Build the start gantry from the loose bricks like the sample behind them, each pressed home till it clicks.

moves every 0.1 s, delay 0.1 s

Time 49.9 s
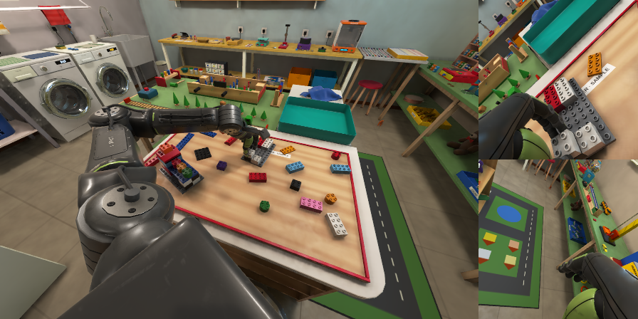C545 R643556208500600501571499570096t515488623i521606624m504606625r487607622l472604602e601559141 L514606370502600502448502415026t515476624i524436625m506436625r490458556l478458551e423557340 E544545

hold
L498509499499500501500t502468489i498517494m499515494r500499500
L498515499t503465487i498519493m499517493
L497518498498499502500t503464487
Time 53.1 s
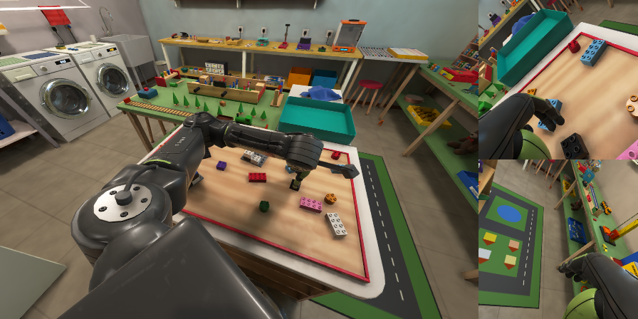C545 R643556208500600501571499570096t515488623i521606624m504606625r487607622l472604602e601559140 L552606335499600500453500412051t515486624i524420625m506420625r490459566l478461559e474568350 E544545

L499516499t500495500i500505500m500505500
L500509500t500496500i500505500m500506500
L499504500t500496500i500505500m500506500
Lt500496500i500505500m500505500
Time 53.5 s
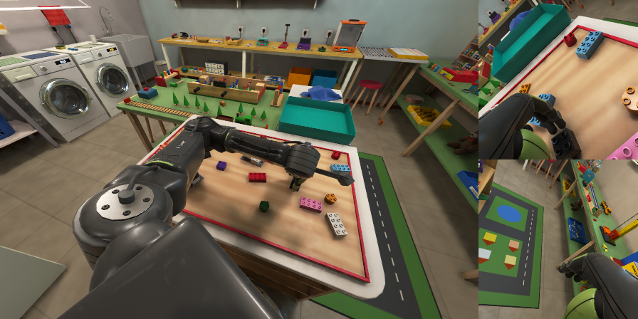C545 R643556208500600501571499570096t515488623i521606624m504606625r487607622l472604602e601559140 L552612335499600500454500411038t515480624i524427626m506427626r490459566l478461559e474571349 E544545

Lt500496500i500506500m500506500
Lt500496500i500506500m500506500
Lt500496500i500506500m500506500
Lt500495499i500503499m500502499
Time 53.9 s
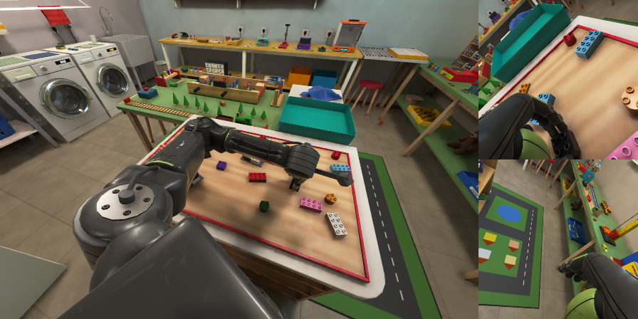C545 R643556208500600501571499570096t515488623i521606624m504606625r487607622l472604602e601559140 L552612334499600500453500411029t515477625i524433626m506433626r490459566l478461559e474571349 E544545

Lt501483496i499507498m500506497r500500498l500500498
Lt502473491i498511496m500511494r500500497l501500497
Lt503471490i498513496m500513494
Lt503471490i498515495m499515494r500500497l501499497
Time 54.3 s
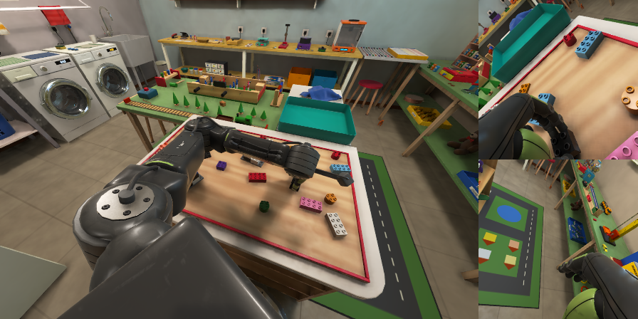C545 R643556208500600501571499570096t515488623i521606624m504606625r487607622l472604602e601559140 L552612334499600500453500411026t515475624i524434625m506434625r490459564l479461557e474571349 E544545

Lr500500497
Ll500500498
Lr500500497l500500498
hold
Lr500499497l500499498
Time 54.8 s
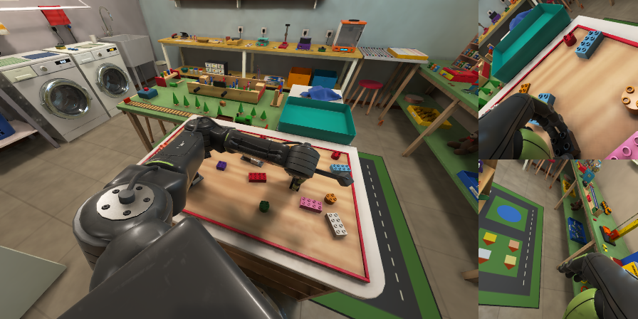C545 R643556208500600501571499570096t515488623i521606624m504606625r487607622l472604602e601559140 L552612335499600500453500411026t515475624i524434625m506434625r490460560l479460554e474571349 E544545

hold
hold
L498492501r499499498l500499499
L495484504
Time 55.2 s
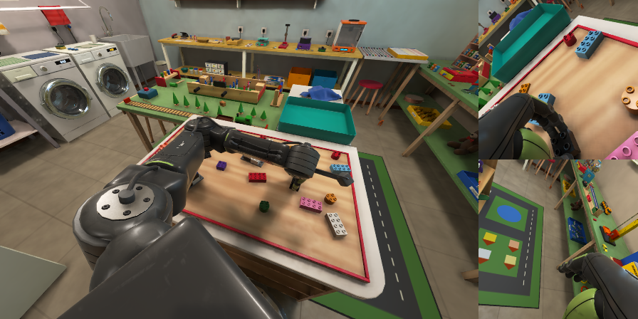C545 R643556208500600501571499570096t515488623i521606624m504606625r487607622l472604602e601559140 L552612334499600500453500411026t515475624i524434625m506434625r490459557l479459552e474571349 E544545

L484478514500501499500
L473476525499502499500e462482504
L463478533499502500500e447481502
L459481537499502499500e442483496
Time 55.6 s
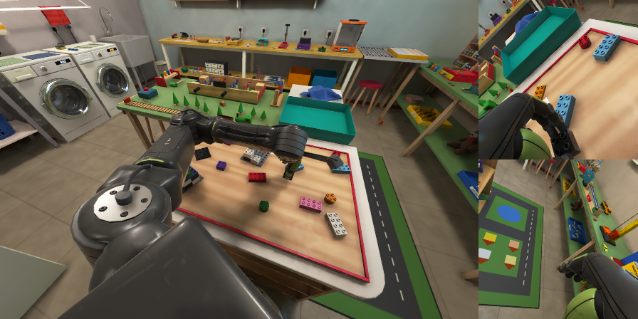C545 R643556208500600501571499570096t515488623i521606624m504606625r487607622l472604602e601559141 L544603342500600500452500412026t515475624i524434625m506434625r490458556l478458551e465566351 E544545

L459486538499502499500e441485491
L461489536500503499500
L466493532
L471499526500501500500
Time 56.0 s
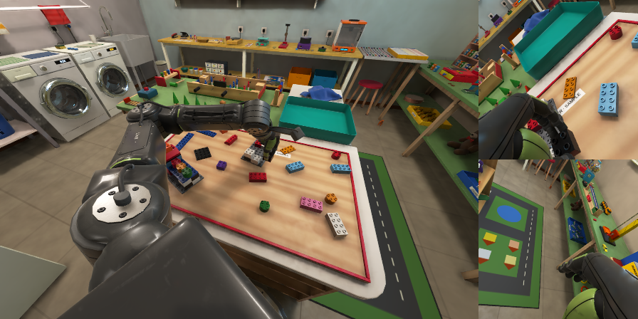C545 R643556207500600501571499570096t515488623i521606624m504606625r487607622l472604602e601558140 L528597358501600499449500414026t515475624i524434625m506434625r490458556l478458551e441559348 E544545

L480507519499501500500
L489513511
L496513505
L499509501
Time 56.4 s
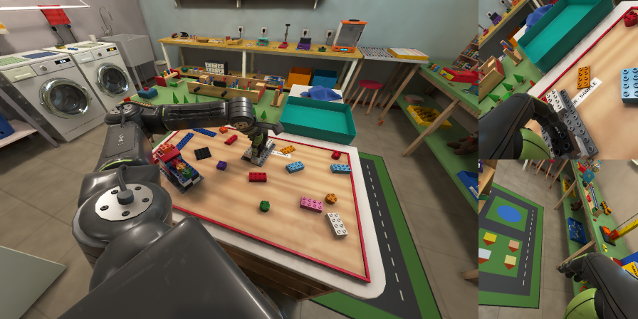C545 R643556208500600501571499570096t515488623i521606624m504606625r487607622l472604602e601558140 L521601365501600498448499415026t515475624i524434625m506434625r490458556l478458551e431558343 E544545

hold
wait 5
L500500500
hold
hold
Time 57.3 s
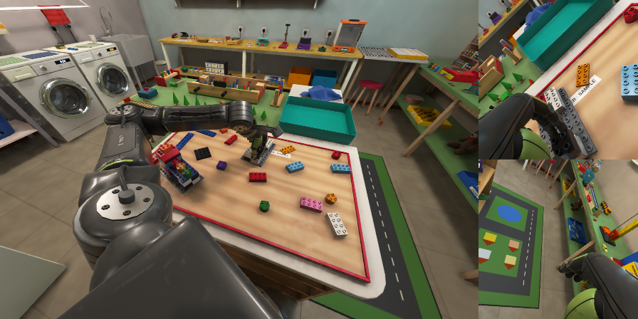C545 R643556208500600501571499570096t515488623i521606624m504606625r487607622l472604602e601558140 L521602365501600498448499415026t515475624i524434625m506434625r490458556l478458551e430558343 E544545

Lm500514495r500499499
L500500501
L499502501500501500500
L498504502
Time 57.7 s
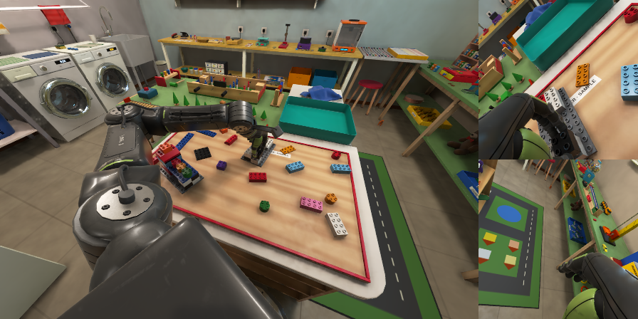C545 R643556208500600501571499570096t515488623i521606624m504606625r487607622l472604602e601558140 L521602365501600498448499415026t515475624i524434625m506434626r490457556l478458551e430558343 E544545

L497504502
L498504501
L500505500
L500507499
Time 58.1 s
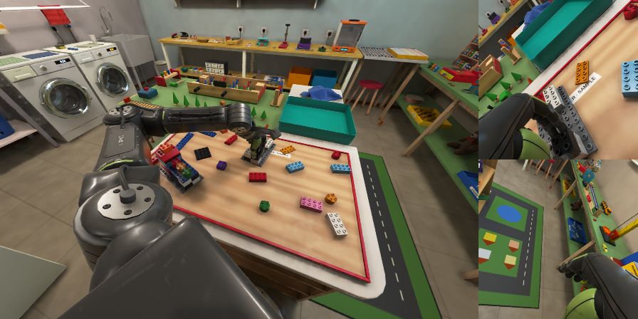C545 R643556208500600501571499570096t515488623i521606624m504606625r487607622l472604602e601558140 L520605366501600498447499415026t515475624i524434625m506434626r490457556l478458551e430558343 E544545

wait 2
L500504500
hold
L499505500t503468488i497517494m500516493
L499510499t504465486i497519494m499517493
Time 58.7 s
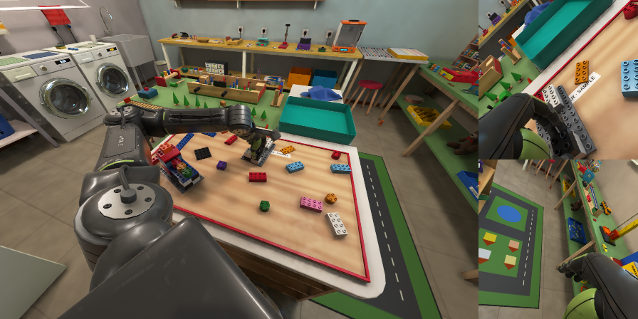C545 R643556208500600501571499570096t515488623i521606624m504606625r487607622l472604602e601559141 L520605366501600499447500415026t515475624i524434625m506434625r490457556l478458551e430559343 E544545

L498515498499500502500t504464486
L497518498498500502500m499517493
L496521498
L496522498497500503500
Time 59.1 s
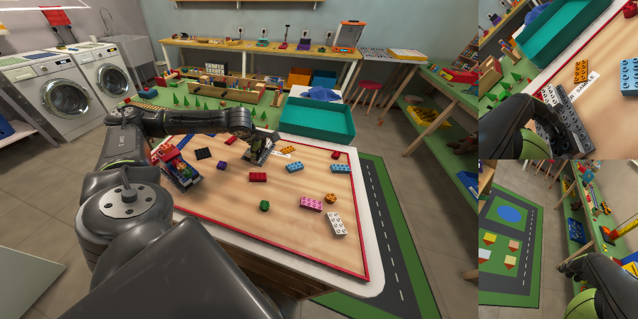C545 R643556208500600501571499570096t515488623i521606624m504606625r487607622l472604602e601559141 L520606366502600499447500415025t515474624i523434625m506434625r490457556l478458551e430559344 E544545

L496521498497500503500
hold
hold
L498509499498500502500t503473491i498514496m499514495
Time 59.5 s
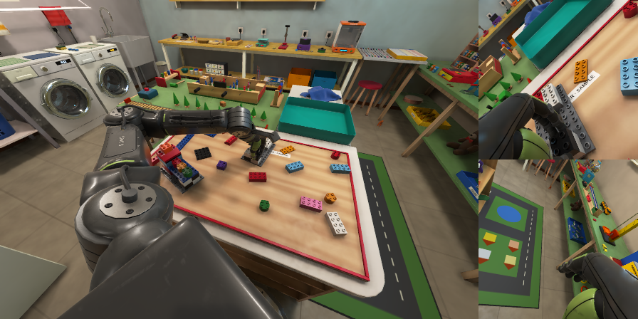C545 R643556208500600501571499570096t515488623i521606624m504606625r487607622l472604602e601558142 L520606367501600499447500415025t515474624i523434625m506434625r490457556l478458551e430559344 E544545

L500499500499500501500t501490498i500505499m500505499
L500498500t500501500i500499500m500499500
L500498500t500503500i500497500m500497500
L500492499t500504500i500495500m500495500
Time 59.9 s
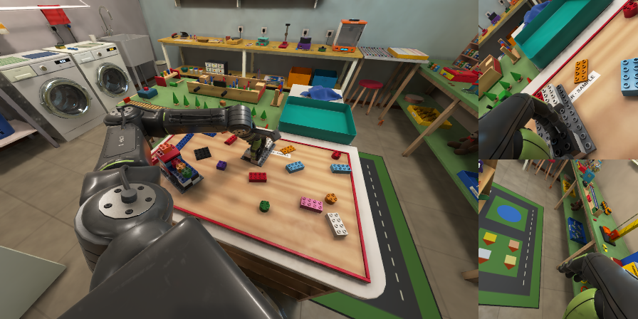C545 R643555208500600501571499570096t515488623i521606624m504606625r487607622l472604602e601558140 L520605365501600499447499415029t515477624i524433626m506433625r490457556l478458551e430559342 E544545

L501484498500501499500t500511500i500487500m500487500r500501504l501502502
L509477488500506499500t500509500i500489500m500489500r500501503l501502503
L519475476500511500500t500506500m500493500r500502507l501502506
L530481464500516501500t500501500i500499500r500501504l500501505e525499512
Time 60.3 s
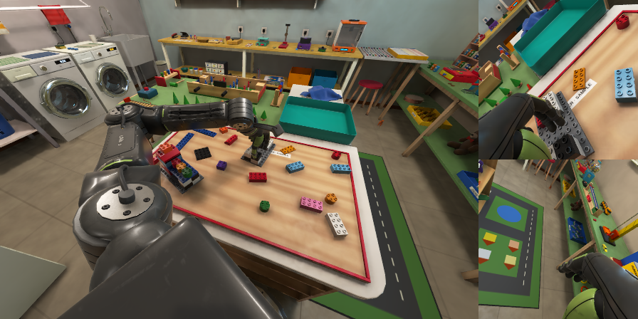C545 R643555208500600501571499570096t515488623i521606624m504606625r487607622l472604602e601558140 L523598362501600498442500418050t515486624i524421626m506421625r490458559l479460554e431558343 E544545

L537490456500519501500e533501514
L539496452500520500500r500500502l500500502
L538499452500520500500r500500502l500500502
L538500453500520500500r500500502
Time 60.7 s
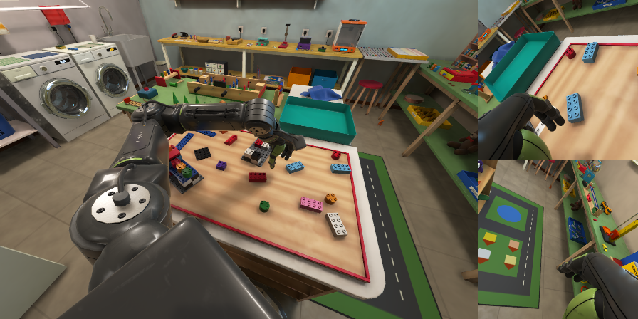C545 R643556208500600501571499570096t515488623i521606624m504606625r487607622l472604602e601559140 L538595343500600499422499438051t515486624i524421626m506420625r490459563l478461558e444559349 E544545

L538502453500520500500r500500502
L538503452500520499500e548504504
L537504453500520499500
L535505455500519500500
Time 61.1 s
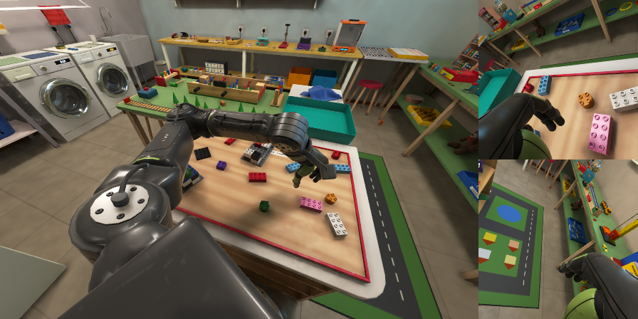C545 R643556208500600501571499570096t515488623i521606624m504606625r487607622l472604602e601558140 L555596322500600499407499464050t515486624i524421626m506420625r490459566l478461559e464562352 E544545

L533507458500518500500
L528508464500515499500
L523510471500513499500
L516512479500510499500
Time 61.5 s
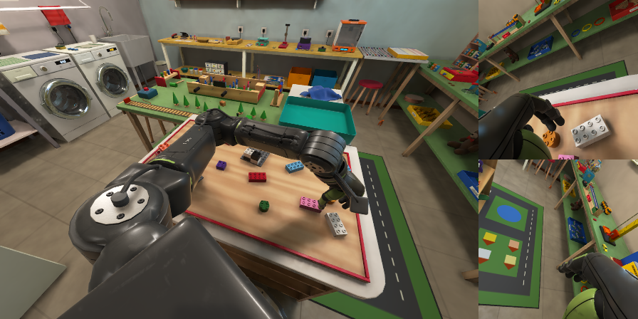C545 R643556208500600501571499570096t515488623i521606624m504606625r487607622l472604602e601558141 L568599305499600500401499488050t515486624i524421626m506420625r490459566l478461559e484565349 E544545

L510513486500506499500
L504511493500503499500
L501508498
L499504501
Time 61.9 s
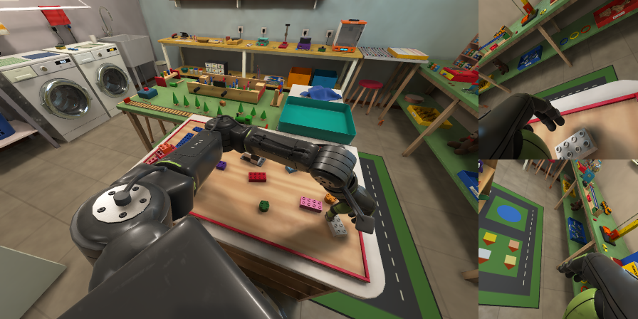C545 R643556208500600501571499570096t515488623i521606624m504606625r487607622l472604602e601558141 L573605299500600500400500497050t515486624i524421626m506420625r490459566l478461559e490568347 E544545

L499501501500500500500
L499499500
hold
hold
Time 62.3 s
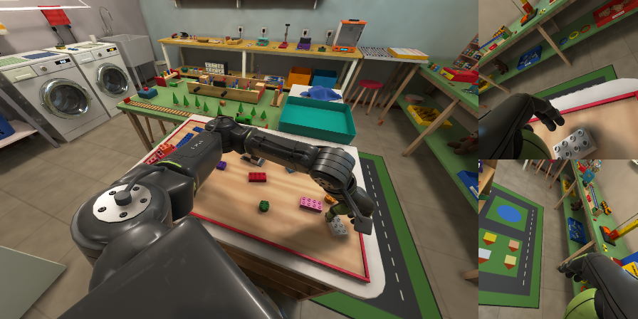C545 R643556208500600501571499570096t515488623i521606624m504606625r487607622l472604602e601558141 L573605299500600500400500497050t515486624i524421626m506420625r490459566l478461559e490569347 E544545

hold
L498499501
hold
L498499500
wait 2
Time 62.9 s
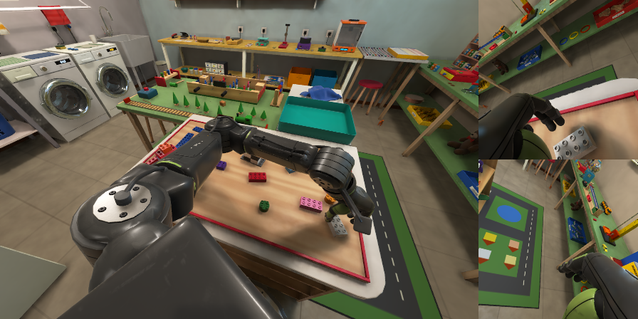C545 R643556208500600501571499570096t515488623i521606624m504606625r487607622l472604602e601558141 L573605299500600500400500497050t515486624i524421626m506420625r490459566l478461559e490569347 E544545

hold
L500508500t500495500i500505500m500505500
L500517499
L500516499t500495500i500506500m500505500
L499509500t500496500i500506500m500505500
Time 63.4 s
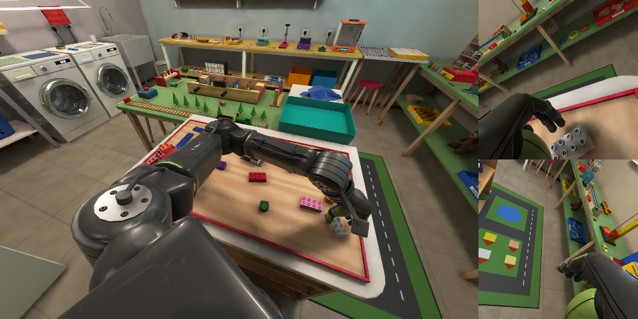C545 R643556208500600501571499570096t515488623i521606624m504606625r487607622l472604602e601558141 L573609299500600500400500497044t515483624i524424626m506424625r490459566l478461559e489571346 E544545

L499504500t500496500i500506500m500505500
Lt500496500i500506500m500505500
Lt500496500i500506500m500505500
Lt500496500i500507500m500505500
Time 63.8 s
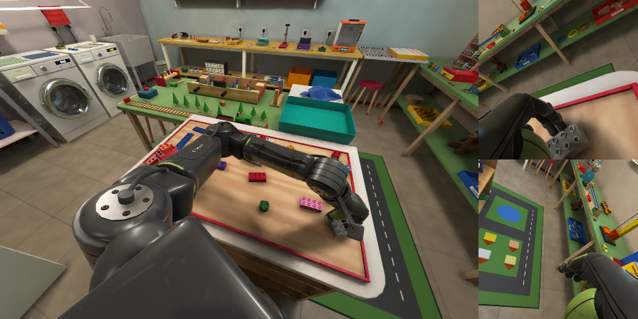C545 R643556208500600501571499570096t515488623i521606624m504606625r487607622l472604602e601558141 L573612299500600500400500497033t515478624i524431626m506430625r490459566l478461559e489573346 E544545

Lt500500499i500502500m500505500
Lt500499500i500503499m500501500
Lt501487497i499507497m500504498r500500499l501500499
Lt502475494i498512496m500508496r500500497l501500497
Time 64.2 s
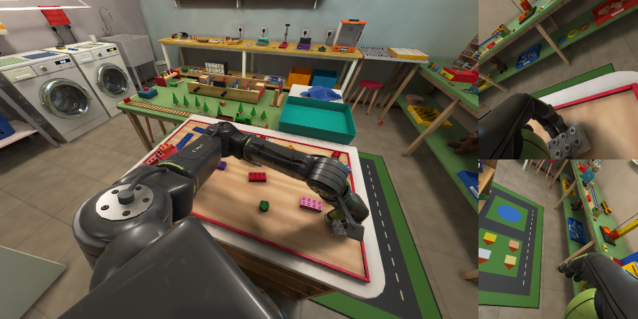C545 R643556208500600501571499570096t515488623i521606624m504606625r487607622l472604602e601558141 L573612299500600500400500497029t515479624i524435626m506434626r490459566l478461559e489573346 E544545

Lt503468490i498515495m500512495
Lt503470490r500500497
L499498500i498516495m499512495r500500497l501499498
L499491501l501499498e502492501
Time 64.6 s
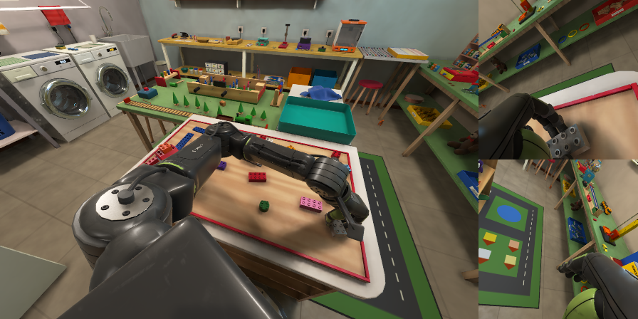C545 R643556208500600501571499570096t515488623i521606624m504606625r487607622l472604602e601558141 L573612299500600500400500497026t515476624i524435625m507434625r490460563l479461557e489573346 E544545

L498482503500499500500m499513495r500500497l501499498e501487503
L493470513500495500500l500500498e495482506
L488462525500491500500r500499497l500500498e486478509
L481465541500486500500
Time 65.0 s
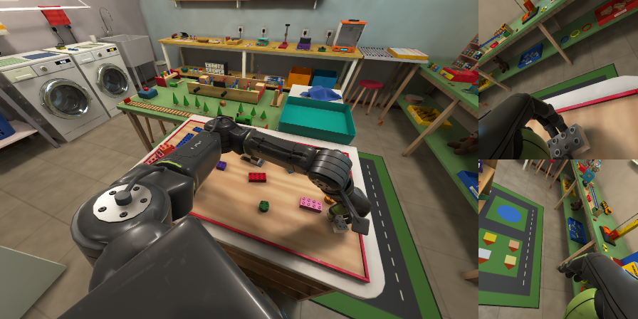C545 R643556208500600501571499570096t515488623i521606624m504606625r487607622l472604602e601559141 L572605301500600500400500494026t515475624i524435626m507434625r490460560l479460554e488568347 E544545

L476474553500483500500r500499498l500499498
L473484559500482500500
L473491561500482500500
L473496561500482501500t504472491r499499499l500499499
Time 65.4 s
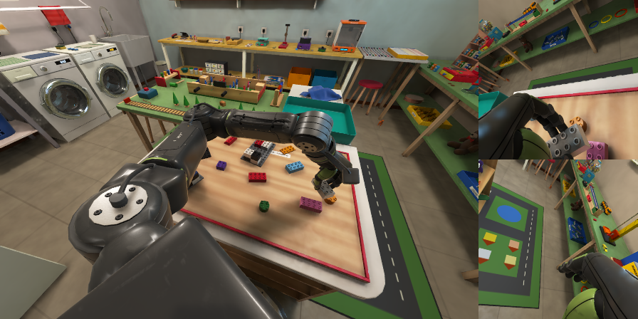C545 R643556208500600501571499570096t515488623i521606624m504606625r487607622l472604602e601558141 L563593323500600500404500471026t515475624i524435626m507434625r490459557l479459552e474562351 E544545

L474498562500482501500e464494500
L474499562500482500500
L473500562500482500500
L473502562500482500500
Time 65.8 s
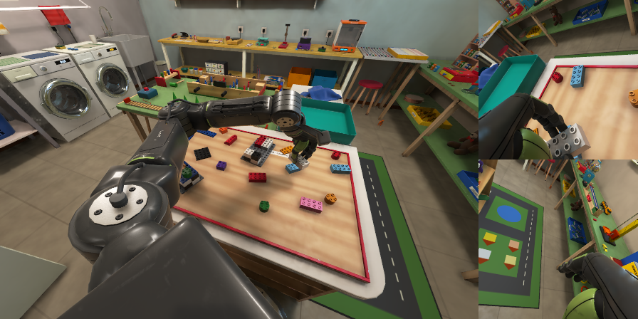C545 R643556207500600501571499570096t515488623i521606624m504606625r487607622l472604602e601559140 L552592349499600499416499446026t515475624i524435626m507434625r490458556l478458551e458560351 E544545

L473503561501482500500
L474505558501482500500
L476506554500483500500e490498498
L480507546500486500500
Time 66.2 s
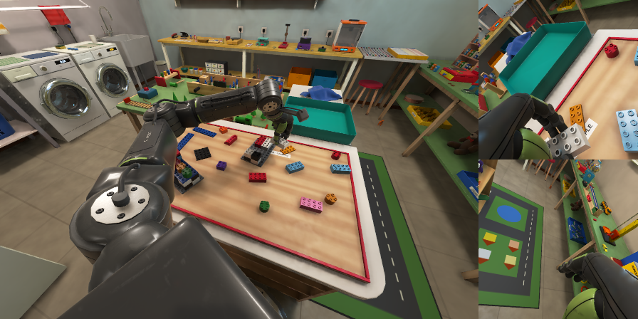C545 R643556207500600501571499570096t515488623i521606624m504606625r487607622l472604602e601559140 L541594376499600499433499425026t515475624i524435626m507434625r490458556l478458551e450560350 E544545

L483509539501488500500
L487513528501491501500
L491513519501494500500
L495511509500497500500
